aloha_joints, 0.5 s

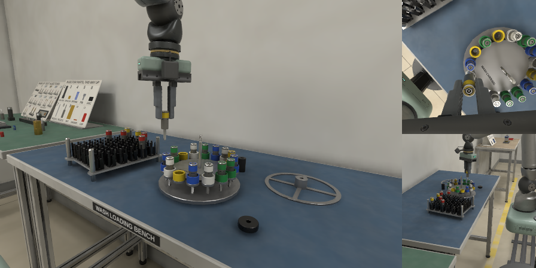R joints -33 1 -27 111 1 68 -55, 428 44 185, 0 1 -100, 87 -49 0, 18. Torso joints 436. Camera 63 -293 243, 82 53 -21, 55 -84 3
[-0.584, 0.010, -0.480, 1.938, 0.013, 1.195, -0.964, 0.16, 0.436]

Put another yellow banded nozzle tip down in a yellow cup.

[-0.498, -0.013, -0.550, 2.097, -0.002, 1.055, -1.215, 0.00, 0.436]
